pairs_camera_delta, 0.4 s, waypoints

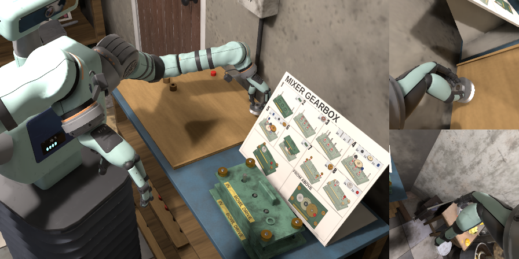R -114 87 720, 0 76 65, 80 39 -45, 81, tips 13 -10 103, 18 89 104, 3 90 105. L 223 -88 1556, 0 75 66, -91 -27 31, 17, tips 13 -22 104, 20 -52 105, 6 -52 105. Base. Camera 1848, 0 -76 -65

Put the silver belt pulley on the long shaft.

R: position x=+0 y=+0 z=+0 | L: position x=-20 y=-40 z=-64 rotation rx=+0.2 ry=+8.8 rz=+7.7 grip=-16 thumb thumb_x=+2 thumb_y=-16 thumb_z=-4 index index_x=-1 index_y=+8 index_z=-2 middle middle_x=+0 middle_y=+8 middle_z=-3 | base forward=+0 left=+0 turn_left=+0.0
